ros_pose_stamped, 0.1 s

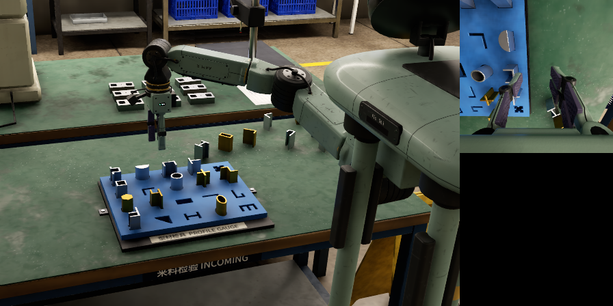R 771 361 97, -1 -1 -100, 100 1 -1, 52. Base. Camera -799 742 851, 84 -32 -44, -33 -94 4
pose: {position: {x: 0.7714, y: 0.3609, z: 0.0966}, orientation: {x: -0.704, y: -0.710, z: 0.004, w: 0.000}}
gripper: {position: 0.0518}
base: {forward: 0.0000, left: 0.0000, turn_left: 0.000}

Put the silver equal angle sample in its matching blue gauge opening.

pose: {position: {x: 0.7716, y: 0.3602, z: 0.0968}, orientation: {x: -0.704, y: -0.710, z: 0.004, w: 0.001}}
base: {forward: 0.0180, left: -0.0381, turn_left: 0.002}
